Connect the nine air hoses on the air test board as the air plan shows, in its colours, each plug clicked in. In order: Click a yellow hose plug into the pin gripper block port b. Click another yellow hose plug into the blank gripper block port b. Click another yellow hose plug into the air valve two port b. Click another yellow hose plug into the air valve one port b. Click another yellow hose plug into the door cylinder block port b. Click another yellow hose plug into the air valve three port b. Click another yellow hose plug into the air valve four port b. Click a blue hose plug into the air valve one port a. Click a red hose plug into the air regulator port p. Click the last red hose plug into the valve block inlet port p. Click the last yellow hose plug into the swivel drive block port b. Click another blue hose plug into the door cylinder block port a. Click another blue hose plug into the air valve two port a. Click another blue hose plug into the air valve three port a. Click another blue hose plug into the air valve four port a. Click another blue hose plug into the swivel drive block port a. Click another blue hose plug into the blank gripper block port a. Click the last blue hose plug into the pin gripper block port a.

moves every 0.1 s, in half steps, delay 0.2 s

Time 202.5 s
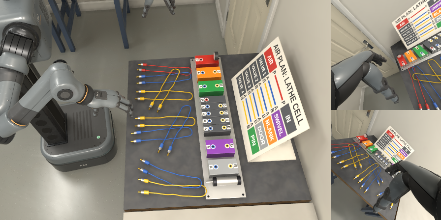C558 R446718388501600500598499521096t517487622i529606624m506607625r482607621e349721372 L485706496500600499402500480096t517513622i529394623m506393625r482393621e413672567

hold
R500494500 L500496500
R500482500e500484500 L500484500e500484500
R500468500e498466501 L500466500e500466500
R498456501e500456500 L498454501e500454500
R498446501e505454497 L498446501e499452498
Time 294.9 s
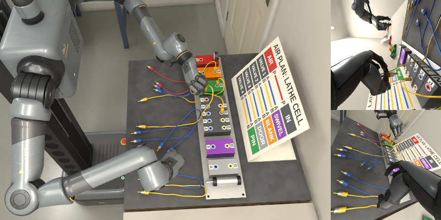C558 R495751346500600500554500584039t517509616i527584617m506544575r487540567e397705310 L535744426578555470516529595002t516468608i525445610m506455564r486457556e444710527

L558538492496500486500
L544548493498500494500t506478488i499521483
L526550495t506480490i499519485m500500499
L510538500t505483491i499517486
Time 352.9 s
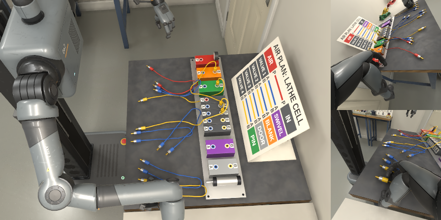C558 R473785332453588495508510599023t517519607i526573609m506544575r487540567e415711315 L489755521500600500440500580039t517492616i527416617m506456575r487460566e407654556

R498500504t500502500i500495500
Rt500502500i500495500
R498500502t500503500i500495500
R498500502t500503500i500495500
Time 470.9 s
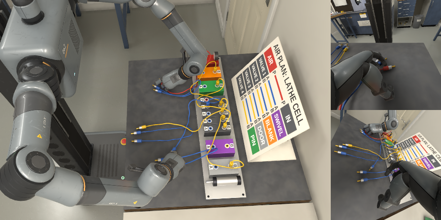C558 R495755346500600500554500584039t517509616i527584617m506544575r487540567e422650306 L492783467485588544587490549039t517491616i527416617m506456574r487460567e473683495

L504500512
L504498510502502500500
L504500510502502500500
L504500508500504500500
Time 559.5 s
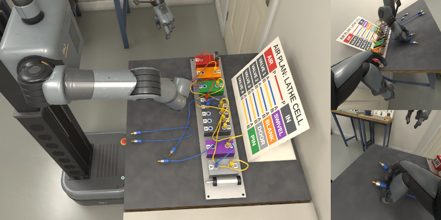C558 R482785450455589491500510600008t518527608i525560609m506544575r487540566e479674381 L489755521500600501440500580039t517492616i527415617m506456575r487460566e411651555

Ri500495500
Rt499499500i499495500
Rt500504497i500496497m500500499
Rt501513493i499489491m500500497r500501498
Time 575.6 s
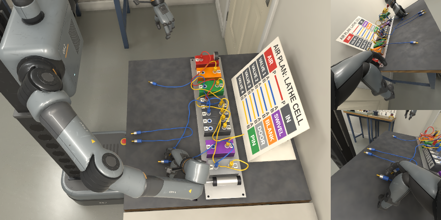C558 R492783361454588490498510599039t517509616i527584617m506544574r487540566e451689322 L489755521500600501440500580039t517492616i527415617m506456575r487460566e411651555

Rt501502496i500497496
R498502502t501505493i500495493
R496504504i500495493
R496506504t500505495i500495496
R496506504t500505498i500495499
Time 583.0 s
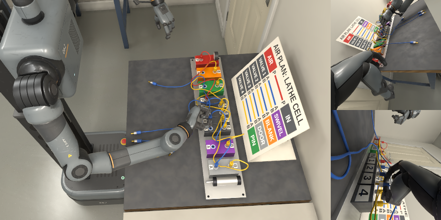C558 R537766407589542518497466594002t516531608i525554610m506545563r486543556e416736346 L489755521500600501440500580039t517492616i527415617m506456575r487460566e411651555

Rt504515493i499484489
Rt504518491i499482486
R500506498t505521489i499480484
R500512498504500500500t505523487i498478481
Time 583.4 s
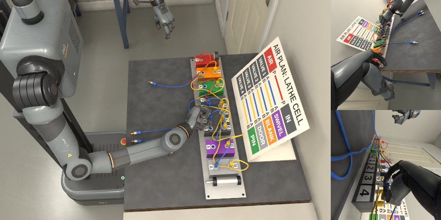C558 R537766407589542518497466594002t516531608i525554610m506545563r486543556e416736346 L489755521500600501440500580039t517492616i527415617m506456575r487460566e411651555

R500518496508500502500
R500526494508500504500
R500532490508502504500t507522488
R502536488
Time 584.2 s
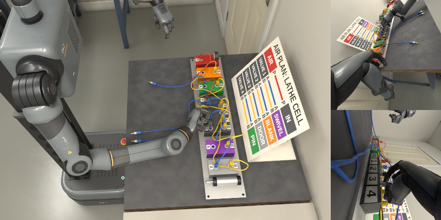C558 R537770407589540522496459591000t511536605i525556610m506545563r486543556e416738352 L488755521501600501440500580039t517492616i527415617m506456575r487460566e411651555

Rt510519490i498475481 L506500496
R502522488
R500512494
R500504498
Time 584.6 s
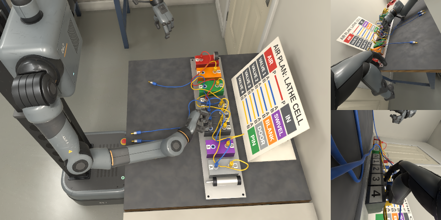C558 R537771407589540521497459591000t510538606i525556611m506545563r486543556e416738352 L489755521501600500440500580039t517492616i527415617m506456575r487460566e411651555

R500500500
R500500502
R500500500 L498500500
hold
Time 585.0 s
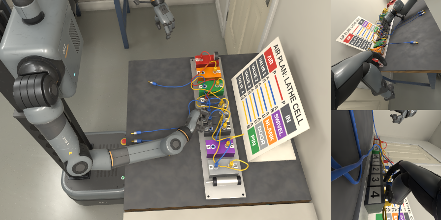C558 R537771407589542520498460591000t510536606i525555611m506545563r486543556e415738351 L490755521500600501440500580039t517492616i527415617m506456575r487460566e411651555

L500500500
R500502500t508516491i499481486
Rt503506498i500493496
Rt500499500i500501500 L500500500
hold
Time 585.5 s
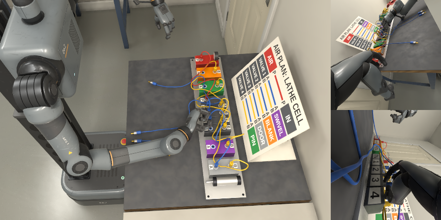C558 R537771407589541520498460591000t510536607i525555611m506545563r486543556e415738351 L489755521500600501440500580039t517492616i527415617m506456575r487460566e411651555

Rt500498500i500502500
R502502498t500497500i500503500
Rt502494500i501507499m500500502r500499502
Rt504489500i501513498m500499506r500499505
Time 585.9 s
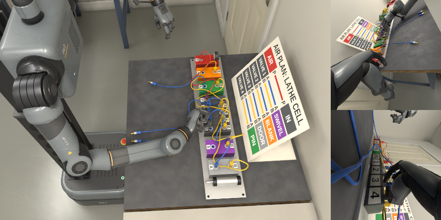C558 R537771407589542520498460592001t510534607i525557611m506545563r486543556e415738351 L489755521500600501440500580039t517492616i527415617m506456575r487460566e411651555

Rt505486501i502519497m500500507r500497506
Rt503482504i502525497m500500506r500498506
R502502504500500500500t504478511i503530505m500500506r500499505
R504506500t505476512i502522506r500500504
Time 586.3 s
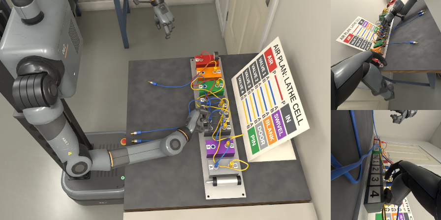C558 R536770407589541521497460592021t512522607i527574607m506545570r487540562e416738351 L489755521500600501440500580039t517492616i527415617m506456575r487460566e411651555

Rt508478509i502519508m500499503
R506510504t511480504i502518506m500500502r500500502
Rt513481501i501518505m500500501
Rt514481500i501518505
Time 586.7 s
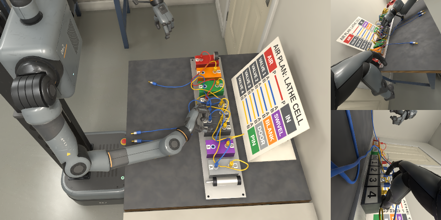C558 R535769407589540521496461592038t511510619i527584613m506544574r487540566e415737350 L488754521501600501440500580039t517492616i527415617m506456575r487460566e411651555

R512516504t515481499
R512512504t516481498
R512506504t517482498i502519502
R508492502502504508500t517483497
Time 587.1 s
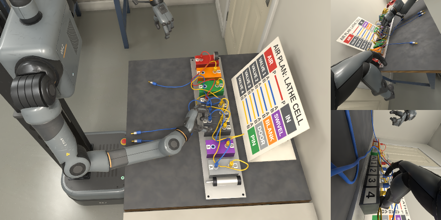C558 R535768407589540522494461592040t513507620i527582617m506544575r487540567e415737349 L488755521501600501440500580039t517492616i527415617m506456575r487460566e411651555

R502478502500504514500i502519501
R490460502497502524500
R470446497495498530500t507495498i499491499 L502500500
R454438495493496532500t496507499i499485499
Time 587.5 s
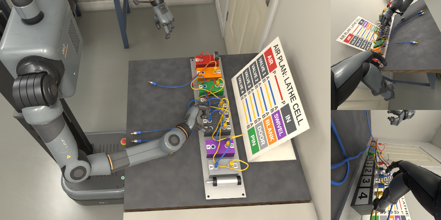C558 R534763407585549521498463593064t527492618i529601618m506544575r487540567e418732339 L489755522500600501440500580039t517492616i527415617m506456575r487460566e411651555

R444444494491494534500t492515499i498486499 L498498496
R444454492491494532500t491515498i499493499 L500500498
R448464494493494530500t493510498
R454476498493496526500t495504499
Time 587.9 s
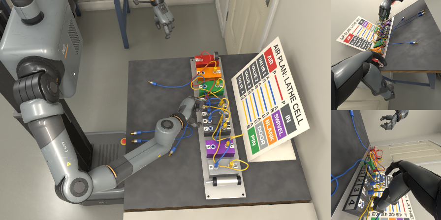C558 R522752406570569519503470595044t522504617i527585617m506544575r487540567e429704315 L489755521500600501440500580039t517492616i527415617m506456575r487460566e411651555

R464482497495496520500
R480490499 L498500502
R494498500500498504500
R500500500 L500500500
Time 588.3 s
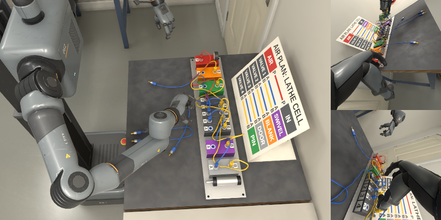C558 R514748405559579518506474596040t517508616i527584617m506544575r487540567e434687310 L489755521500600501440500580039t517492616i527415617m506456575r487460566e411651555

hold
R498500500
R490504498498498506500
R482508493494496514500
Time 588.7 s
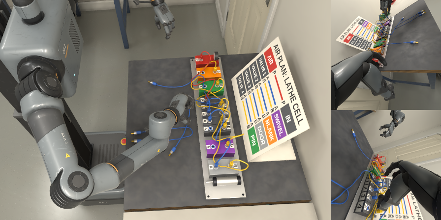C558 R514748405558579518506474596040t517508616i527584617m506544575r487540567e434687310 L489755521500600501440500580039t517492616i527415617m506456575r487460566e411651555

R472512489493496520500
R463516485493496526500
R457520481491494530500
R455520480489494532500e516456503
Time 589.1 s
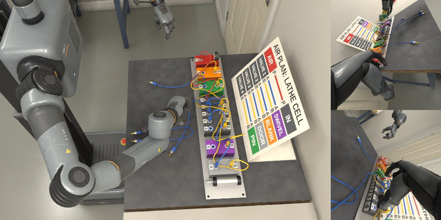C558 R508751403546587516507479598040t517508616i527584617m506544575r487540567e437677309 L489755521500600501440500580039t517492616i527415617m506456575r487460566e411651555

R455520480489494534500
R455522480489494534500
R453522480489494534500
R453520482489494534500
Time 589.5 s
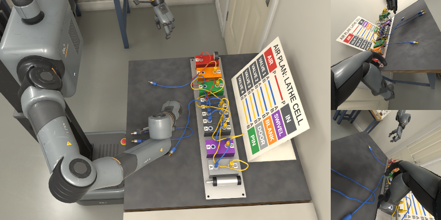C558 R497756398523597510506488599040t517508616i527584617m506544575r487540567e440670310 L489755521500600501440500580039t517492616i527415617m506456575r487460566e411651555

R453520482489492534500
R453522480489492534500
R453522482489494534500
R455522482489494534500
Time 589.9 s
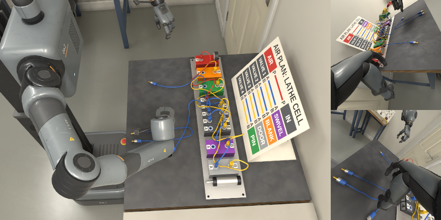C558 R486761394497600503503497600040t517508616i527584617m506544575r487540567e443668312 L489755521500600501440500580039t517492616i527415617m506456575r487460566e411651555

R455524482489494534500
R455530482489494534500
R457532483489494532500
R459536483489494532500
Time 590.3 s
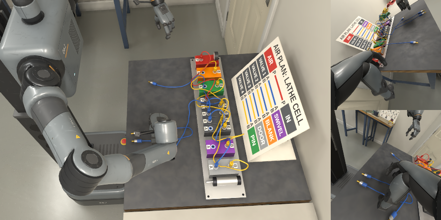C558 R475766389472596494498505600040t517508616i527584617m506544575r487540567e447670314 L489755521500600501440500580039t517492616i527415617m506456575r487460566e411651555

R465538485493496524500
R470540487496498514500
R476534491498498506500
R482526493
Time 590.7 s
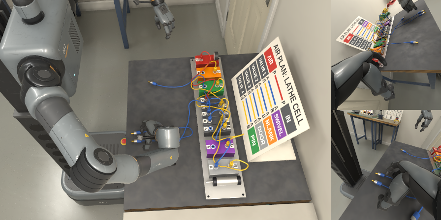C558 R467774386455589488494510599040t517508616i527584617m506544575r487540567e450675317 L489755521500600501440500580039t517492616i527415617m506456575r487460566e411651555

R490514496
hold
hold
R500502500
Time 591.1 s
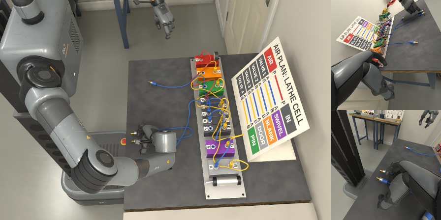C558 R464778385455588488493510599040t517508616i527584617m506544575r487540567e450677317 L489755521500600501440500580039t517492616i527415617m506456575r487460566e411651555

R498504500500502500500
R496508500
R496510500500504500500
R496510500
R498510500500502500500
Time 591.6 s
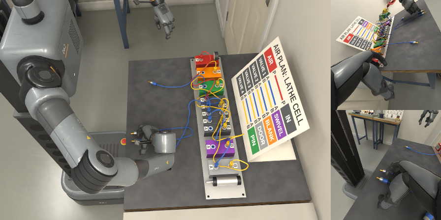C558 R464779385454588488495510599040t517508616i527584617m506544575r487540567e450678317 L489755521500600501440500580039t517492616i527415617m506456575r487460566e411651555

R500512500500502500500
R500512500500504500500
R500510500
R500510500500502498500
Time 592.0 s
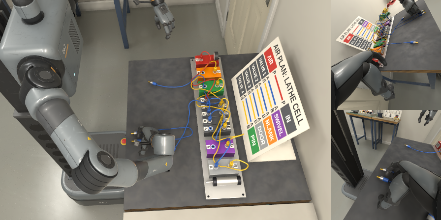C558 R463782385454588489497510599040t517508616i527584617m506544575r487540567e450679317 L489755521500600501440500580039t517492616i527415617m506456575r487460566e411651555

R500510500500504498500
R500512500
R500500500500500500500
hold
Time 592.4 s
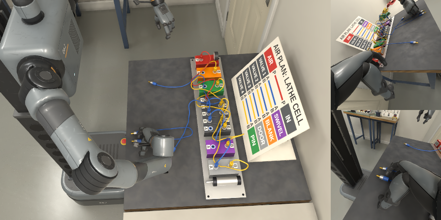C558 R463784385454588491499510600039t517508616i527583616m506544575r487540567e449681317 L489755521500600501440500580039t517492616i527415617m506456575r487460566e411651555

hold
hold
R500500498
hold
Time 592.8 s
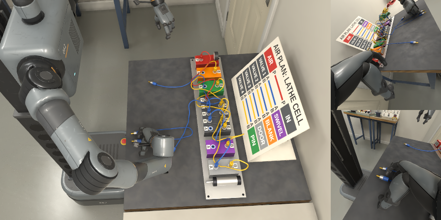C558 R463783385454588490499510599039t517508616i527584617m506544575r487540567e449680317 L489755521500600501440500580039t517492616i527415617m506456575r487460566e411651555

Rt500502497i500497497
R500502502t501505493i500494493
R498504504
R496506504t500505495i500496496
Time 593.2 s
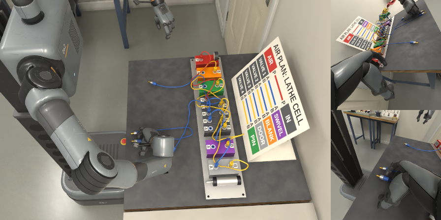C558 R464784385454588490499510599035t517510613i527581614m506544575r487540567e449680317 L489755521500600501440500580039t517492616i527415617m506456575r487460566e411651555

R496506504t500505497i500496498
R496506504t500505498i500496499
R498504502t500505499i500496499
R498502502t500505500i500495500
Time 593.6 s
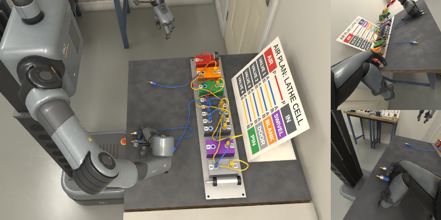C558 R463785386454588490499510599027t518517608i527575609m506544575r487540567e450681318 L489755521500600501440500580039t517492616i527415617m506456575r487460566e411651555

Ri500495500
R498500502i500495500
Rt500502500i500495500
R498500502t500502500i500495500
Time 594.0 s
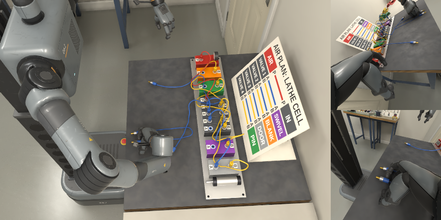C558 R463785386454588490499510599019t518521608i526570609m506544575r487540567e450682318 L489755521500600501440500580039t517492616i527415617m506456575r487460566e411651555

Rt500503500i500495500
R498500502t499503500i499495500
R498500502t499504500i499495500
R498500502i500495500
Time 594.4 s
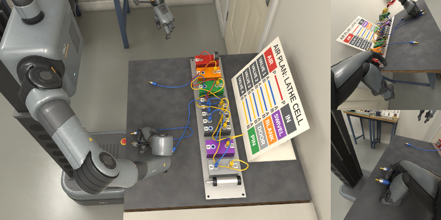C558 R462785387454588490499510599013t518525608i525564609m506544575r487540567e450682318 L489755521500600501440500580039t517492616i527415617m506456575r487460566e411651555

Rt500504500i499495500
Rt500504500i499495500
Rt500504500i499495500
Rt500504500i499495500
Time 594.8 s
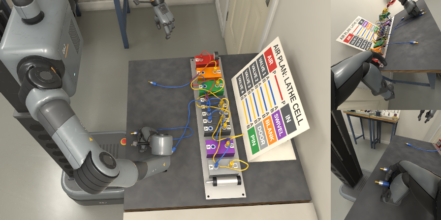C558 R462785387454588490499510599005t517529608i525558609m506544575r487540567e450682318 L489755521500600501440500580039t517492616i527415617m506456575r487460566e411651555

Rt500499500i500499500
Rt501506496i499493495m500500499r500500499
Rt503515492i499486490m500500497r500500497
Rt504522488i499481485
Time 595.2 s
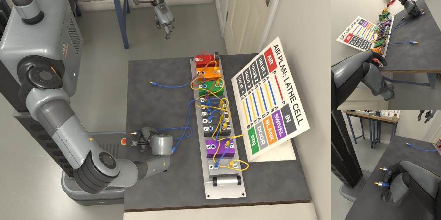C558 R462785387454588490499510599003t517530608i525555609m506544575r487540567e450682318 L489755521500600501440500580039t517492616i527415617m506456575r487460566e411651555

Rt504520490i499482487m500500497r500500497
Rt503518491i499484489m500500497r500500497
Rt503514494i499487492m500500497r500500497
Rt502511495i499489494m500500497r500500497
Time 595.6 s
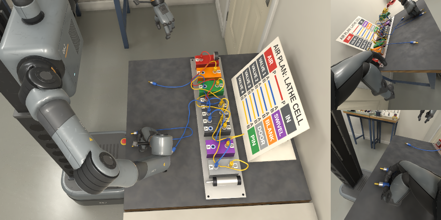C558 R462785387454588490499510599002t516531607i525555609m506544571r487540563e450682318 L489755521500600501440500580039t517492616i527415617m506456575r487460566e411651555

Rm500500497r500500497
R500498500m500500497
R502484500502500498500m500500497r500501497
R504464502502500496500
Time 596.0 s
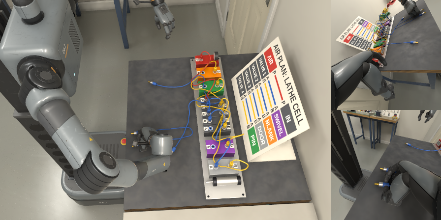C558 R462785387454588490499510599002t516531607i525554609m506544567r487540559e450682318 L489755521500600501440500580039t517492616i527415617m506456575r487460566e411651555

R512450502504502486500m500500497
R520444503505504476500m500501498r500501499
R528444505507504470500
R538444507509504466500
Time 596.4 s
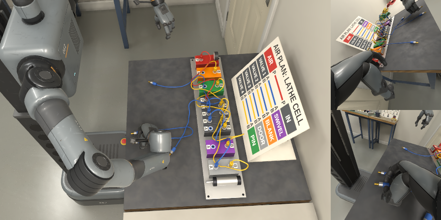C558 R465776388464593493501508600002t516531607i525554609m506544564r487541557e446674314 L489755521500600501440500580039t517492616i527415617m506456575r487460566e411651555

R544452505511504464500
R546458506511504464500
R548464508509504466500t503514494i499487491r500501500
R550470508509504466500t503511496i499489493
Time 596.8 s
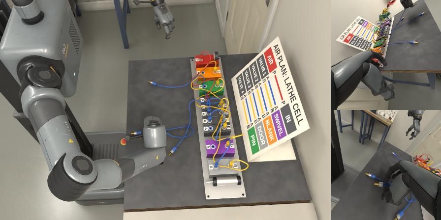C558 R475765389490599501505500600002t516531607i525554609m506545563r487542557e438667309 L489755521500600501440500580039t517492616i527415617m506456575r487460566e411651555

R550474508509504464500
R552476508509504464500t503514494i499487491
R550480508511504464500t503513494
R550484508511504464500t503511495i499489492
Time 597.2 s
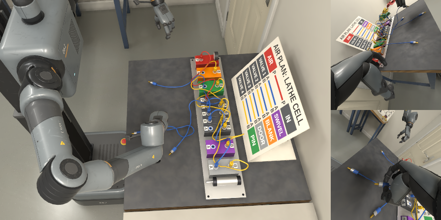C558 R487759391516598507507492599002t516531608i525554610m506545563r486543557e434667307 L489755521500600501440500580039t517492616i527415617m506456575r487460566e411651555

R550484508509504464500t503513494i499487491
R550484508509504464500t504516492i499485489
R550486508509504464500t504518491i499483487
R550488508509504464500t504520490i498481486
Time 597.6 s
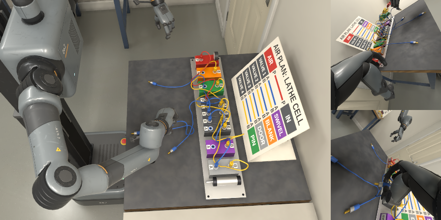C558 R499755393542590513506483598002t516531608i525554609m506545563r486543557e429674306 L489755521500600501440500580039t517492616i527415617m506456575r487460566e411651555

R550490508509504464500t505522488i499480484
R550490508509504464500t505523487i498479483
R552492506509506462500
R552494506511506462500
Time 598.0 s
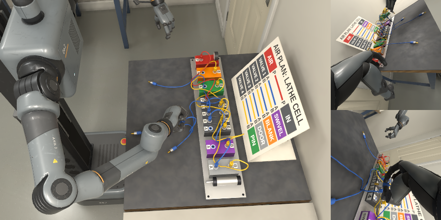C558 R511752395565574517503476597002t516531608i525554610m506545563r486543557e421692307 L489755521500600501440500580039t517492616i527415617m506456575r487460566e411651555

R550498506511504464500
R552500506509504464500
R558506506505504470500t505522488i499480484
R562514506503504480500t504518491i499483487m500500499r500501499
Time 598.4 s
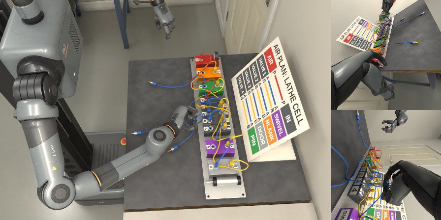C558 R523750397583553520498468595002t516532608i525554610m506545563r486543557e412717319 L489755521500600501440500580039t517492616i527415617m506456575r487460566e411651555

R556524506504502490500t504513494i499487491r500501498
R542534505t503511495i499489492r500501499
R524532503
R508524504r500500501
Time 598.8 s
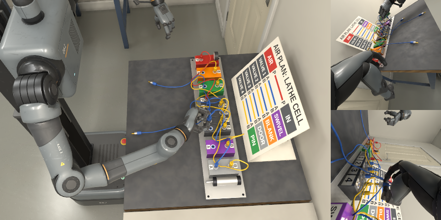C558 R535755397588544519496466594002t516531608i525554610m506545562r486544555e417727331 L489755521500600501440500580039t517492616i527415617m506456575r487460566e411651555

R500512502m500500501
R498504500
Rr500499500
hold
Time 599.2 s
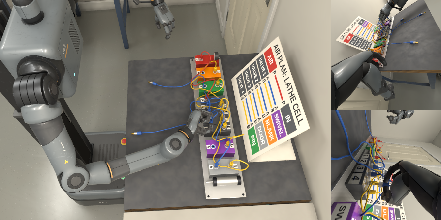C558 R536758398588544519496466594002t516531608i525554610m506545563r486544556e417729334 L489755521500600501440500580039t517492616i527415617m506456575r487460566e411651555

hold
R502508500
R504516500
R504522502
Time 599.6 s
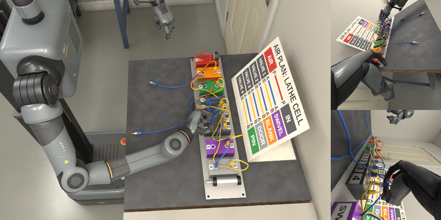C558 R537759398588544519496466594002t516531608i525554610m506545563r486543556e417729334 L489755521500600501440500580039t517492616i527415617m506456575r487460566e411651555

R502524500
R500522500
R500518500
R500514500
